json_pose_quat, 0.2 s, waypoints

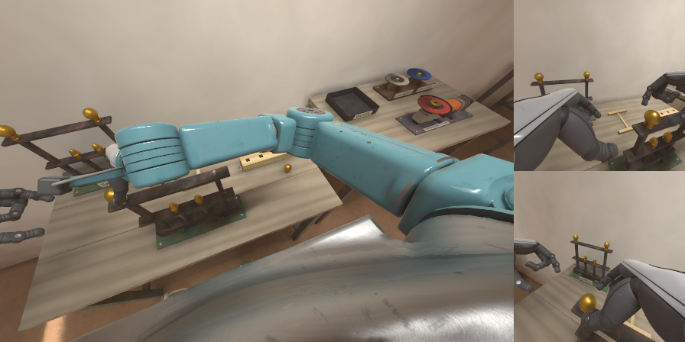R 380 188 317, -8 59 -80, 99 13 0, 33, tips 16 13 124, 15 79 126, 7 43 68. L 375 332 308, 0 -71 -70, -100 0 0, 37, tips 15 -11 124, 15 -83 126, 6 -44 74. Base. Head -21 57. Camera 126 -25 632, 51 -19 -84, -35 -94 0
{"right": {"position": [0.380, 0.188, 0.317], "rotation": [0.235, -0.625, -0.714, -0.208], "gripper": 0.033, "thumb": [0.016, 0.013, 0.124], "index": [0.015, 0.079, 0.126], "middle": [0.007, 0.043, 0.068]}, "left": {"position": [0.375, 0.332, 0.308], "rotation": [0.271, 0.652, -0.654, 0.273], "gripper": 0.037, "thumb": [0.015, -0.011, 0.124], "index": [0.015, -0.083, 0.126], "middle": [0.006, -0.044, 0.074]}, "base": [0.000, 0.000, 0.000], "head": [-0.359, 0.998]}

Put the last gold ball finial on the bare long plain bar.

{"right": {"position": [0.380, 0.183, 0.324], "gripper": 0.039, "thumb": [0.016, 0.010, 0.124], "index": [0.015, 0.084, 0.126], "middle": [0.007, 0.043, 0.074]}, "left": {"position": [0.375, 0.332, 0.307], "rotation": [0.272, 0.652, -0.653, 0.272], "index": [0.015, -0.082, 0.125], "middle": [0.006, -0.043, 0.074]}, "head": [-0.357, 0.998]}
